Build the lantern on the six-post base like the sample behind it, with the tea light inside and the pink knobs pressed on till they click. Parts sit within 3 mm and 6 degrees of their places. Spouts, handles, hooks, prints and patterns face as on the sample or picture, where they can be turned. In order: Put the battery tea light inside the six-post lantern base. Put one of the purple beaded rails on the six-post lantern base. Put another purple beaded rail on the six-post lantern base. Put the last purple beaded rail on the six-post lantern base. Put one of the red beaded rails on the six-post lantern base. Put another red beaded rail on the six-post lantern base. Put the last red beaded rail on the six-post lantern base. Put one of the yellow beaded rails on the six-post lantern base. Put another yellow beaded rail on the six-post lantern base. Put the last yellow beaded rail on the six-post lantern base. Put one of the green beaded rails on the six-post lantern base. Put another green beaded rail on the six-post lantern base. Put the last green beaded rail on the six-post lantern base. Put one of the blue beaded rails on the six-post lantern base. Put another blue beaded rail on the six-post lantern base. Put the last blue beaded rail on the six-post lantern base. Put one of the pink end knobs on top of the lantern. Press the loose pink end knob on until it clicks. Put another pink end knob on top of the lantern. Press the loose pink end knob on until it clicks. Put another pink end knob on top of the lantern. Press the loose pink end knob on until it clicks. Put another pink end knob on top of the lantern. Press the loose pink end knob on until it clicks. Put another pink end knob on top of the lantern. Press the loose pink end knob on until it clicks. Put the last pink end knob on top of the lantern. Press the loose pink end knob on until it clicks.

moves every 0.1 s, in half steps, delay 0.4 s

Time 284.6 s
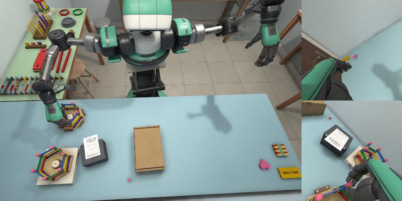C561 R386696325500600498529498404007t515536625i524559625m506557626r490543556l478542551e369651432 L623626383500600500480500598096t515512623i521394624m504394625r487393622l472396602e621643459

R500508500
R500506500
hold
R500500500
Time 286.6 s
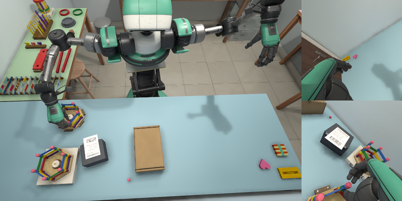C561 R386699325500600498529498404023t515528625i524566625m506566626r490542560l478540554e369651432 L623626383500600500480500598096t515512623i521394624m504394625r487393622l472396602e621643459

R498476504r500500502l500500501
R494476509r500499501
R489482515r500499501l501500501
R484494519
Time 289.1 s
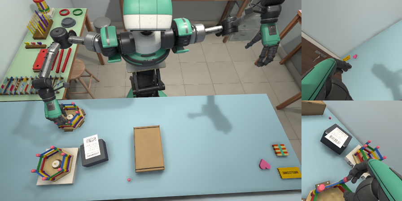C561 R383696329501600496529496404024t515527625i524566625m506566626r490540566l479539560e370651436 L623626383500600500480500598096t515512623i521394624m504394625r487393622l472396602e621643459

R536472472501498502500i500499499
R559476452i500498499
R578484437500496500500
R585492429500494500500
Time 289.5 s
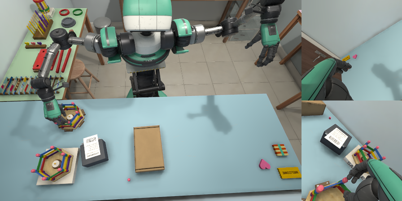C561 R383694328501600498529498404025t515527625i524568627m506566626r490540566l479539560e370651436 L623626383500600500480500598096t515512623i521394624m504394625r487393622l472396602e621644458

R586498428500494500500
R587504430500494500500
R589506431500494500500
R587508430500494500500
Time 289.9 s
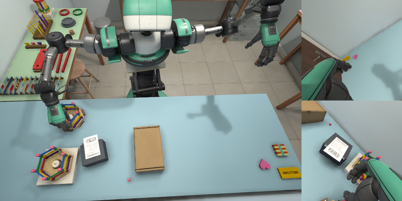C561 R395690318500600498531498405024t515527625i523567626m506566626r490540566l479539560e368649426 L623626383500600500480500598096t515512623i521394624m504394625r487393622l472396602e621643459

R586512428500496500500
R586514428498496501500
R587516430498494501500
R586516431e548498409
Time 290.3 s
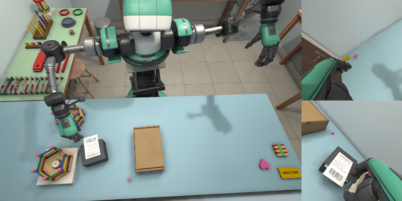C561 R413691304500600499535499407024t515527625i523566626m506566626r490540566l479539560e369648406 L623626383500600500480500598096t515512623i521394624m504394625r487393622l472396602e621643458

R586518431500494500500
R585518429
R584524432500494500500
R583524431497494500500
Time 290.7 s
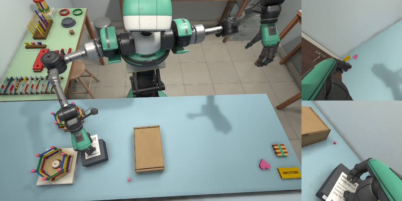C561 R431694290500600500539500408024t515527625i523566626m506566626r490540566l479539560e376649387 L623626383500600500480500598096t515512623i521394624m504394625r487393622l472396602e621643459

R583526431497494500500
R583530431498496501500e588508434
R581534432500496500500e596508438
R578538434498496501500
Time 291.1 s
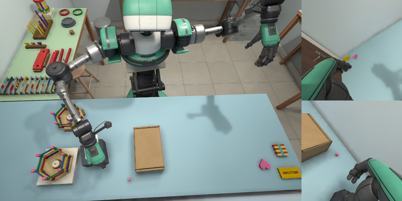C561 R448698276500600500542501409024t515527625i523566626m506566626r490540566l479539560e388649369 L623626383500600500480500598096t515512623i521394624m504394625r487393622l472396602e621643459

R570544443498496501500
R555546453497496500500
R535542467
R516532481
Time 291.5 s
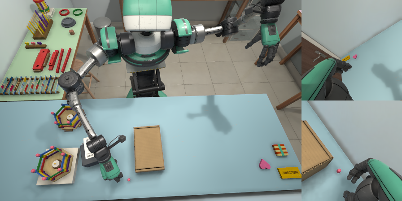C561 R465704262500600501545501411024t515527625i523566626m506566626r490540566l479539560e406651356 L623626383500600500480500598096t515512623i521394624m504394625r487393622l472396602e621643459

R504520492
R499510498
hold
hold
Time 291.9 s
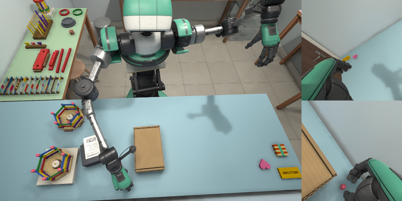C561 R475713253500600501547500412024t515527625i523566626m506566626r490540566l479539560e424656349 L623626383500600500480500598096t515512623i521394624m504394625r487393622l472396602e621644458

R498508501
R500516503500498500500
R500524503
R501522502
R501520502
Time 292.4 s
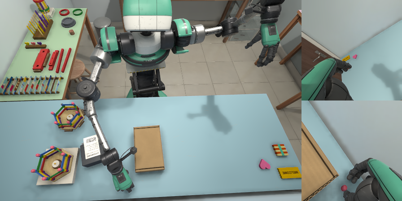C561 R476715253500600500547500412024t515527625i523566626m506566626r490540566l479539560e426658349 L623626383500600500480500598096t515512623i521394624m504394625r487393622l472396602e621644458

R500512500
hold
hold
hold
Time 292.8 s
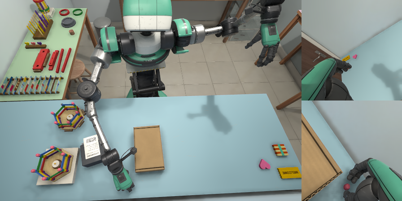C561 R476719253500600500548500412024t515527625i523566626m506566626r490540566l479539560e426659349 L623626383500600500480500598096t515512623i521394624m504394625r487393622l472396602e621644458

Rt500506500i500494500m500494500
hold
Rt500506500i500494500m500494500
Rt500506500i500494500m500494500
Rt500505500i500494500m500494500
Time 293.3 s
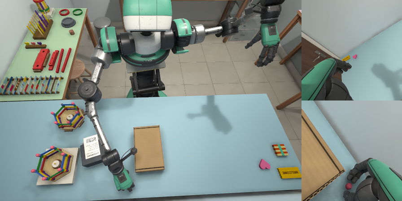C561 R476721253500600500548500412024t515527625i523566626m506566626r490540566l479539560e427660349 L623626383500600500480500598096t515512623i521394624m504394625r487393622l472396602e621644458

Rt500501499i500494499m500494499
Rt500505498i500498499m500498498
Rt501510496i499497498m499497497r500500498l500501498
Rt501513497r500500497l501500497
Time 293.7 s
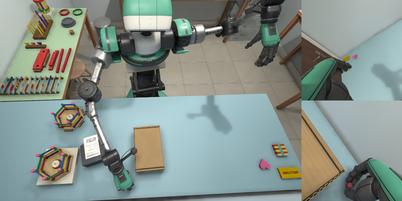C561 R476721253500600500548500412010t515534625i524559626m507559626r490540566l479539560e427660349 L623626383500600500480500598096t515512623i521394624m504394625r487393622l472396602e621644458

Rt501510497i499496498l501501497
Ri499494498m500497499r500500497l501501497
Rm500496499r500500497
Rl500500498
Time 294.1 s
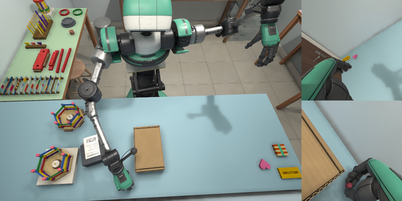C561 R476721253500600500548500412007t515535624i524558626m506557625r490540565l478539559e427660349 L623626383500600500480500598096t515512623i521394624m504394625r487393622l472396602e621644458

Rr500500497l500500498
hold
R500496500r500501497l500501498
R498484501
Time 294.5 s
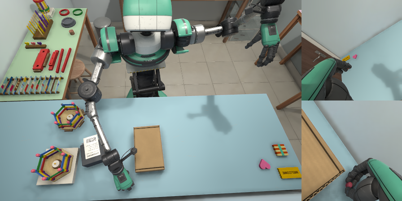C561 R476721253500600500548500412006t515536624i524558625m506557625r490540561l479540555e427660349 L623626383500600500480500598096t515512623i521394624m504394625r487393622l472396602e621644458

R494468505
R473446514500502500500r499501498l500501498
R453432527e430462516
R431430537500504500500e411460527
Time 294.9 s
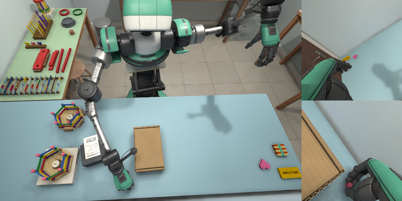C561 R476720253500600500548500412006t515536624i524558625m506557625r491541558l479541553e427660349 L623626383500600500480500598096t515512623i521394624m504394625r487393622l472396602e621644458

R418438547e405468539
R410452553502504499500r500502499e403478550
R405458556
R406466560503504500500
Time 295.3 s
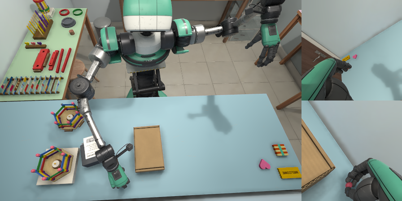C561 R469710256500600499547500412006t515536624i524558625m506557625r490542556l478542551e418656351 L623626383500600500480500598096t515512623i521394624m504394625r487393622l472396602e621643458

R405468563501504502500
R406474565501504502500
R406478568502504499500
R408480571502504499500
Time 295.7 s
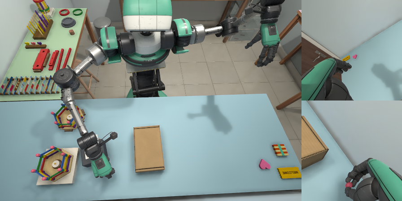C561 R451700267500600499545499411006t515536624i524558625m506557625r490543556l478542551e399650360 L623626383500600500480500598096t515512623i521394624m504394625r487393622l472396602e621643459

R409482573502504499500
R412484576503504500500
R412486576503504500500
R414488579
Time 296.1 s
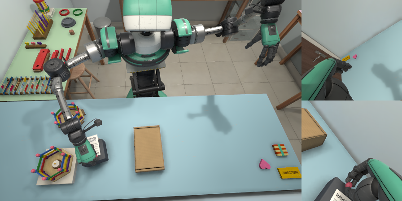C561 R433695280500600499542499409006t515536624i524558625m506557625r490543555l478542551e384649374 L623626383500600500480500598096t515512623i521394624m504394625r487393622l472396602e621643459

R415490581502504499500
R416492582502504499500e475504599
R417492584502504499500
R420494584503504500500
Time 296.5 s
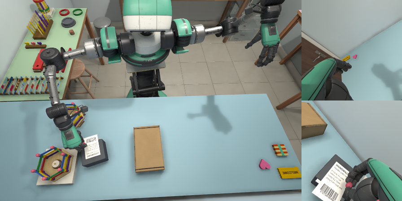C561 R415692295500600499539499408006t515536624i524558625m506557625r490543555l478542551e373648392 L623626383500600500480500598096t515512623i521394624m504394625r487393622l472396602e621643459

R421494586501504502500
R425496588500504500500e505508600
R427498590502506499500e511512598
R428500591e517514589
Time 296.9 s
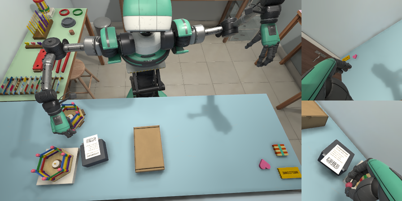C561 R399690312500600499537499407006t515536624i524558625m506557625r490543555l478542551e368649413 L623626383500600500480500598096t515512623i521394624m504394625r487393622l472396602e621644458

R430504592503504500500i498493498e523510587
R433506592501504502500e528514583
R437508590500506500500
R447514577
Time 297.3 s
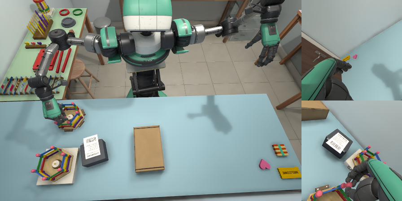C561 R384689330500600499533499406006t515536624i524558625m506557625r490543555l478542551e369650433 L623626383500600500480500598096t515512623i521394624m504394625r487393622l472396602e621644458

R458520562
R476522535503502500500
R491520514
R498514501
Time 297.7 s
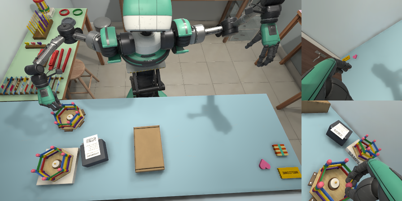C561 R371691348500600499530499405006t515535624i524557626m506556625r490543555l478542551e375653450 L623626383500600500480500598096t515512623i521394624m504394625r487393622l472396602e621643458

R500506500500500500500
hold
hold
hold
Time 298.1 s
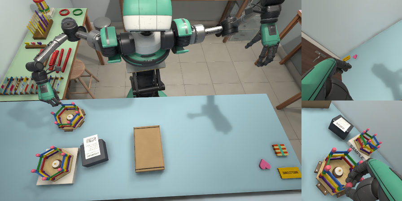C561 R366695354500600500529500404006t515535624i524557626m506556625r490543555l478542551e378654457 L623626383500600500480500598096t515512623i521394624m504394625r487393622l472396602e621643459

R503502500496500498500
R503504500490500497500
R503506500
R501508502
R500510500
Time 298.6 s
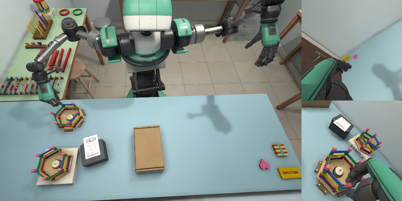C561 R366696354500600500529500404006t515535624i524557626m506556625r490543555l478542551e378654457 L623626383500600500480500598096t515512623i521394624m504394625r487393622l472396602e621643459

R500510500
R500508500
R500508500
hold
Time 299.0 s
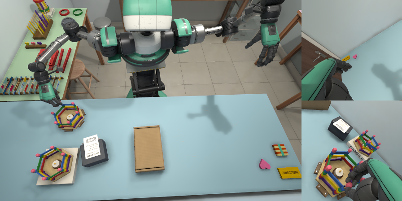C561 R367697354501600496529496404006t515535624i524557626m506556625r490543555l478542551e380656459 L623626383500600500480500598096t515512623i521394624m504394625r487393622l472396602e621643459

R500502500
hold
hold
Rt501504499i499497499m500499499
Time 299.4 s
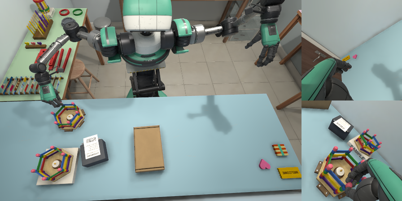C561 R367699354501600496529496404006t515535624i524557626m506556625r490543555l478542551e380656459 L623626383500600500480500598096t515512623i521394624m504394625r487393622l472396602e621643459

Rt500501500i500501500m500500501
Rt500499500m500501500
Rt500499500i500502500m500502500
Rt500498500i500502500m500503500
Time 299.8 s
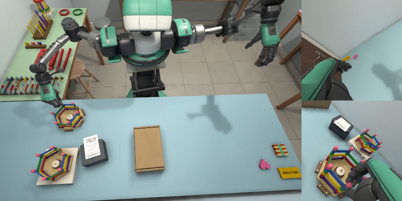C561 R367699354501600496529496404007t515535624i524557626m506556625r490543555l478542551e380656459 L623626383500600500480500598096t515512623i521394624m504394625r487393622l472396602e621643459

Rt500497500i500503500m500503500
Rt500493500i500507500m500508500r500498504l500499503
Rt500495500
Rr500498507l501498506
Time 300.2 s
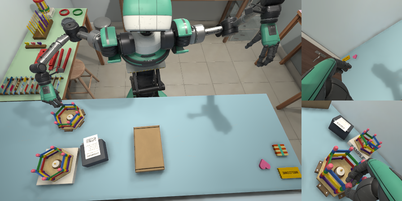C561 R367699354501600496529496404010t515533624i524559626m506558626r490543555l478542551e380656459 L623626383500600500480500598096t515512623i521394624m504394625r487393622l472396602e621643459

Rr500500504l500499503
Rr500500504l500500503
Rr500500502l500500502
R500494500r500500502
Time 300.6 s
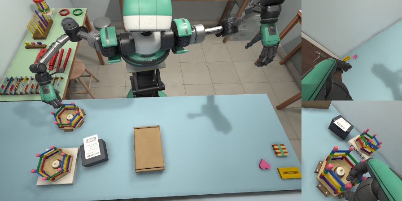C561 R367699354501600496529496404022t515528624i524565626m506565626r490542558l478541553e380656459 L623626383500600500480500598096t515512623i521394624m504394625r487393622l472396602e621643459

R500484500r500500502
R498476504l501500501
R493474510r500499501
R487482517r500499501e506506508
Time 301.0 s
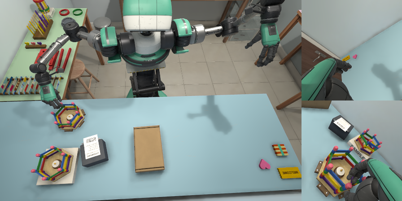C561 R367699354501600496529496404024t515527624i524567626m506567626r490541563l478540557e380656459 L623626383500600500480500598096t515512623i521394624m504394625r487393622l472396602e621643459

R482494520l500499501e507508510
R486502518e507508510
hold
hold
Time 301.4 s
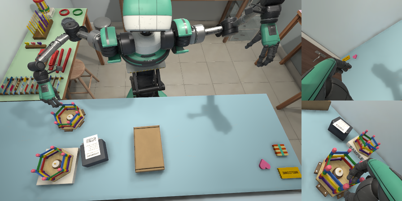C561 R366695355501600496529496404024t515527624i524567626m506567626r490541565l479540559e380655459 L623626383500600500480500598096t515512623i521394624m504394625r487393622l472396602e621643459

hold
R497504500
R496506501
R496510501
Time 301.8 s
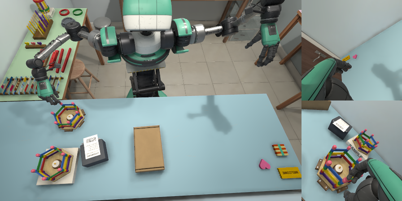C561 R364695358501600496529496404024t515527624i524567626m506567626r490540566l479539559e381657461 L623626383500600500480500598096t515512623i521394624m504394625r487393622l472396602e621643459

R500510500
R500512500
R498516501
R498516501
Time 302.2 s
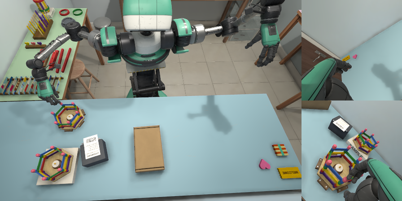C561 R363695358501600496529496404024t515527624i524567626m506567626r490540566l478539559e381657461 L623626383500600500480500598096t515512623i521394624m504394625r487393622l472396602e621643459

hold
hold
R498508501t500495500i500509501m500505500
R498502501t500489500i500517501m500511500
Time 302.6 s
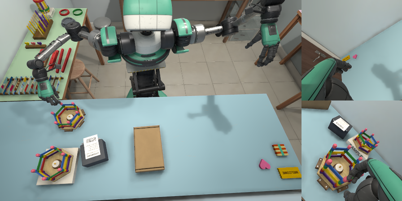C561 R363696358501600495529495404024t515527624i524565625m506567626r490540566l478539559e381657461 L623626383500600500480500598096t515512623i521394624m504394625r487393622l472396602e621643459

R500496500t500484500i500525500m500515500
R498488497t500487500i500526499m500513500
R489472495i500508500
R476458490i500497500
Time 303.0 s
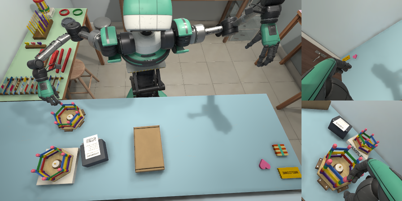C561 R363696358501600495529495404028t515525624i523566625m506569626r490540566l478539559e381657461 L623626383500600500480500598096t515512623i521394624m504394625r487393622l472396602e621643459

R450446482503500500500
R426440472506500501500
R415446467506500501500
R421456468504500502500i500499500
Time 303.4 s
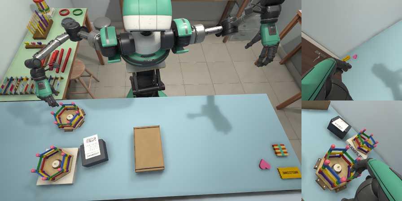C561 R362693358501600496529496404061t514510625i523590625m506584626r490540566l478539559e381656460 L623626383500600500480500598096t515512623i521394624m504394625r487393622l472396602e621643459

R436468477
R456478483501500502500
R476488490501500502500
hold
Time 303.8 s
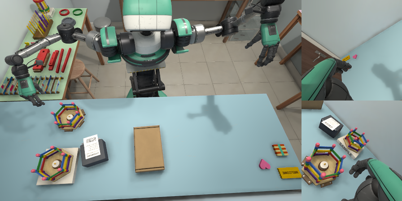C561 R348682353501600499529499404060t514510624i523585625m506584626r490540566l478539559e375652450 L623626383500600500480500598096t515512623i521394624m504394625r487393622l472396602e621643459

hold
hold
hold
hold
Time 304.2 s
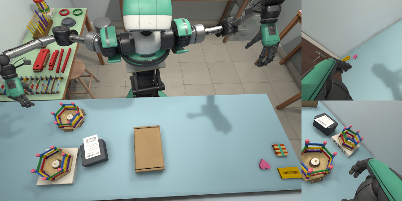C561 R340678349501600500529500404059t514510624i523584625m506584626r490540566l478539559e371650441 L623626383500600500480500598096t515512623i521394624m504394625r487393622l472396602e621643459

hold
hold
hold
hold
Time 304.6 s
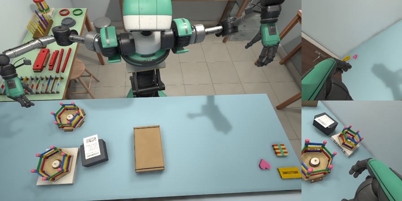C561 R340678349500600500529500404059t514510624i523584625m506584626r490540566l478539559e371650441 L623626383500600500480500598096t515512623i521394624m504394625r487393622l472396602e621643459

hold
hold
hold
hold
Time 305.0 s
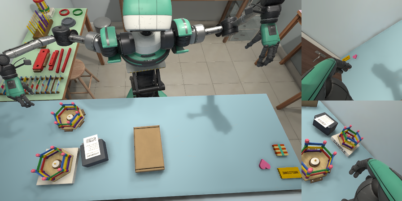C561 R340678349500600500529500404059t514510624i523584625m506584626r490540566l478539559e371650441 L623626383500600500480500598096t515512623i521394624m504394625r487393622l472396602e621643459

done
